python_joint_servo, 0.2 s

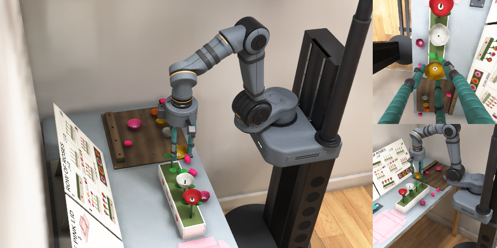R joints -28 17 2 117 -21 72 34, 459 127 193, 0 -1 -100, 67 75 -1, 51. Torso joints 715. Base. Camera 821 1331 1332, -23 -74 -63, -96 27 5
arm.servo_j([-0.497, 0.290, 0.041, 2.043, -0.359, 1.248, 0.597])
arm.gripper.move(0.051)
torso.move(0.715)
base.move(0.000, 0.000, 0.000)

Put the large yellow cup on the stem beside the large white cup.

arm.servo_j([-0.506, 0.288, 0.049, 2.042, -0.356, 1.240, 0.610])
arm.gripper.move(0.047)
